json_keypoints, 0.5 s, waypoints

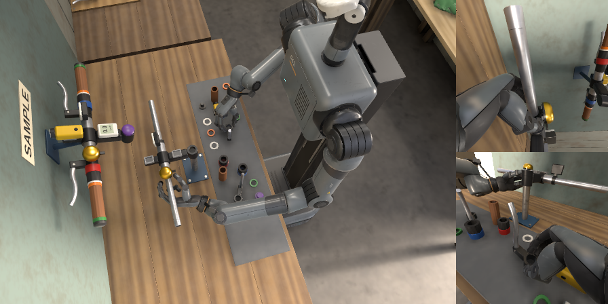R 294 -142 893, -10 47 -88, 98 20 0, 26, tips 16 27 123, 26 69 124, 6 69 125, -13 41 60. L 587 85 1019, 30 -85 43, -94 -17 31, 45, tips 17 -16 123, 26 -77 125, 6 -77 124, -13 -40 66. Base. Camera 528 532 2210, -14 -39 -91, -96 27 3
{"right": {"points": [305.4, -198.5, 997.9, 271.3, -146.5, 892.7, 316.4, -137.3, 892.7], "thumb": [16.2, 26.6, 123.1], "index": [25.5, 69.1, 124.1], "middle": [5.6, 69.2, 124.5], "ring": [-13.3, 40.6, 59.7]}, "left": {"points": [551.6, 187.7, 967.3, 556.6, 80.1, 1029.3, 617.5, 90.8, 1009.0], "thumb": [16.8, -15.7, 123.5], "index": [26.3, -77.2, 124.6], "middle": [5.6, -77.4, 124.4], "ring": [-13.1, -39.9, 66.5]}, "base": [0.0, 0.0, 0.000]}

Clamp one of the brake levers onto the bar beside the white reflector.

{"right": {"points": [391.8, -333.1, 1043.9, 373.0, -234.0, 977.1, 403.2, -236.9, 971.4], "thumb": [19.6, 49.9, 115.5], "index": [24.6, 57.9, 121.3], "middle": [5.6, 55.2, 119.4], "ring": [-13.4, 42.4, 56.1]}, "left": {"points": [563.6, 338.1, 963.3, 556.8, 232.8, 1029.1, 618.3, 236.1, 1008.6], "thumb": [16.5, -15.4, 123.1], "index": [26.4, -77.2, 124.7], "middle": [5.6, -78.2, 124.3], "ring": [-13.2, -39.9, 66.6]}}
